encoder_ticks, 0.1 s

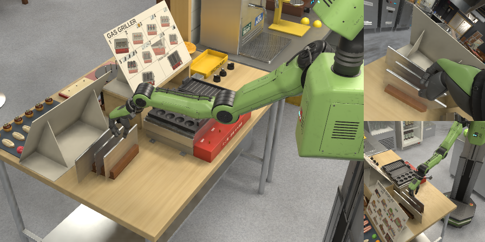R joints 43 13 52 -60 15, 703 -312 973, 0 0 -100, 93 -36 0, 15, tips 15 32 125, 24 61 126, 6 62 125, -10 40 66. Torso joints 847. Base. Camera 346 961 2008, 8 -80 -60, -99 -10 0
2542,2193,2636,1365,2223,15,15,32,125,24,61,126,6,62,125,-10,40,66,847,0,0,2048

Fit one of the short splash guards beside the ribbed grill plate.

2543,2192,2632,1369,2225,15,15,31,124,24,61,126,6,62,126,-10,40,66,847,0,0,2048
